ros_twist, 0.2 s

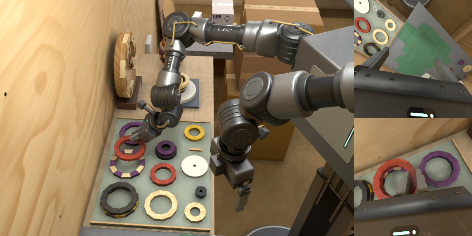R 555 -444 96, 58 -40 -71, -57 -82 0, 17. L 455 60 395, 0 0 -100, 0 100 0, 110. Base. Camera 741 461 1091, -26 -66 -70, -93 37 0

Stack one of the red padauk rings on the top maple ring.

right_twist: {linear: {x: -0.150, y: -0.143, z: 0.119}, angular: {x: 0.00, y: 0.00, z: -0.02}}
right_gripper: {position: 0.000}
left_twist: {linear: {x: 0.000, y: 0.000, z: 0.000}, angular: {x: 0.00, y: 0.00, z: 0.00}}
left_gripper: {position: 0.110}
cmd_vel: {linear: {x: 0.000, y: 0.000}, angular: {z: 0.00}}
